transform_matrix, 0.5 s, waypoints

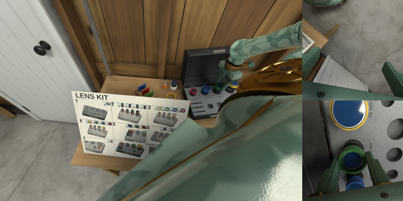R 208 -648 899, 0 0 -100, -90 43 0, 44. L 363 267 1127, -1 1 -100, 30 95 1, 110. Base. Head -42 55. Camera 95 -49 1444, 43 -38 -82, -67 -74 0
right matrix: -0.429 -0.903 -0.001 0.208 -0.903 0.429 0.002 -0.648 -0.001 0.002 -1.000 0.899; gripper: 0.044
left matrix: -0.955 0.298 -0.005 0.363 0.298 0.955 0.007 0.267 0.007 0.005 -1.000 1.127; gripper: 0.110
base: 0.000 0.000 0.000
head: -0.734 0.959

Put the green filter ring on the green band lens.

right matrix: -0.710 -0.705 0.000 0.208 -0.705 0.710 0.001 -0.647 -0.001 0.001 -1.000 0.896; gripper: 0.034
left matrix: -0.955 0.298 -0.005 0.363 0.298 0.955 0.007 0.268 0.007 0.005 -1.000 1.127
head: -0.732 0.958
